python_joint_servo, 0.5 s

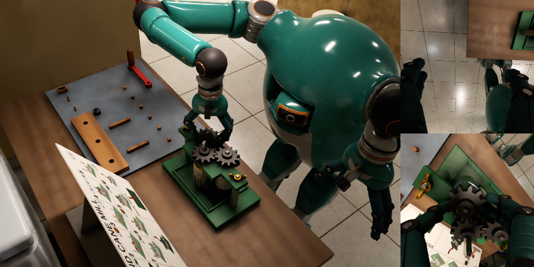R joints 110 53 -66 122 101 -93 -42, 370 -63 171, 0 1 -100, -73 68 0, 58, tips 0 -38 145, 12 37 147, -12 37 147. L joints -1 114 55 118 -55 104 -42, 323 332 306, 0 0 -100, 0 -100 0, 126, tips 0 75 145, 12 -74 147, -12 -74 147. Torso joints 425. Base. Camera 803 507 928, -40 -56 -73, -83 56 2
right.servo_j([1.911, 0.922, -1.159, 2.136, 1.766, -1.629, -0.741])
right.gripper.move(0.058)
right.move_thumb(0.000, -0.038, 0.145)
right.move_index(0.012, 0.037, 0.147)
right.move_middle(-0.012, 0.037, 0.147)
left.servo_j([-0.026, 1.988, 0.961, 2.064, -0.958, 1.814, -0.729])
left.gripper.move(0.126)
left.move_thumb(0.000, 0.075, 0.145)
left.move_index(0.012, -0.074, 0.147)
left.move_middle(-0.012, -0.074, 0.147)
torso.move(0.425)
base.move(0.000, 0.000, 0.000)

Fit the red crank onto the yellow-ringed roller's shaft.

right.servo_j([1.954, 0.931, -1.121, 2.116, 1.828, -1.666, -0.747])
right.gripper.move(0.071)
right.move_thumb(0.000, -0.045, 0.145)
right.move_index(0.012, 0.043, 0.147)
right.move_middle(-0.012, 0.044, 0.147)
